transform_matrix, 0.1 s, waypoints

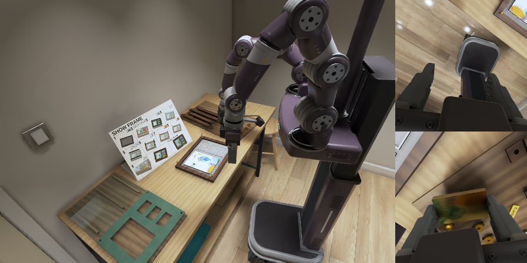R 441 -225 86, 0 -1 -100, 65 -76 1, 74. L 316 267 320, 1 0 -100, 11 -99 0, 78. Base. Camera 225 854 870, 28 -75 -60, -95 -29 -9
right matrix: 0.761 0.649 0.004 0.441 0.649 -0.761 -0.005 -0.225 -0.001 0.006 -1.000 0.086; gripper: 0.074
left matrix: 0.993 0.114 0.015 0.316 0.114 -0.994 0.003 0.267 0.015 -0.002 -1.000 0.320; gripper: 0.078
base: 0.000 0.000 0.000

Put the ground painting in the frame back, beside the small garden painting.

right matrix: 0.508 0.861 0.004 0.439 0.861 -0.508 -0.004 -0.198 -0.001 0.005 -1.000 0.086; gripper: 0.066
left matrix: 0.993 0.114 0.016 0.316 0.114 -0.994 0.003 0.267 0.016 -0.001 -1.000 0.320
base: -0.001 0.001 0.001
